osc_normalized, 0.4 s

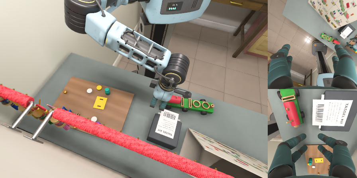R 460 -194 920, -6 -4 -100, 84 -54 -3, 29, tips 19 -23 130, 19 22 130, -19 23 130, -19 -22 130. L 539 206 1261, 0 0 -100, 0 -100 0, 112, tips 19 66 131, 19 -66 131, -19 -66 131, -19 66 131. Base. Camera 694 -369 1463, -49 14 -86, 23 97 3

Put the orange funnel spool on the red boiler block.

[0.144, -0.522, -0.154, -0.171, 0.090, -0.140, 0.44, 0.000, -0.006, 0.008, 0.000, 0.006, 0.006, 0.000, -0.004, 0.009, 0.000, -0.006, 0.006, 0.000, 0.000, 0.000, 0.000, 0.000, 0.000, -1.00, 0.000, 0.000, 0.000, 0.000, 0.000, 0.000, 0.000, 0.000, 0.000, 0.000, 0.000, 0.000, 0.000, 0.000, 0.000]
